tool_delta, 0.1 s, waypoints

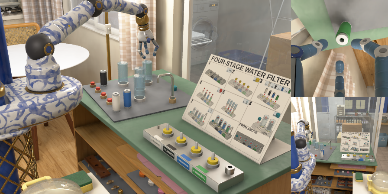R 12 521 1884, 16 98 14, -94 10 33, 49, tips 0 -33 146, 28 16 146, -28 17 146. Base. Camera 659, 0 38 92, 100 1 0

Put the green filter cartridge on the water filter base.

R499500504500499499501t500500500i500500500m500500500 B500500500
